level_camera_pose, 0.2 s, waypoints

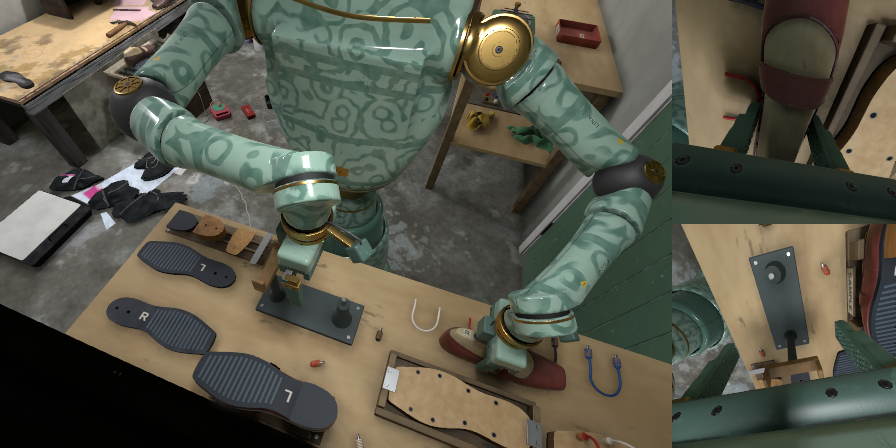R -26 500 267, 1 100 -1, -34 0 -94, 110. L 316 664 179, 0 100 0, -33 0 -94, 53. Base. Camera 1498, 3 81 58, 100 -3 0
R494625317501600499466500406110 L579666295500600500467500406053 B500500500

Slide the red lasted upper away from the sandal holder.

L579666295500600500467500406043
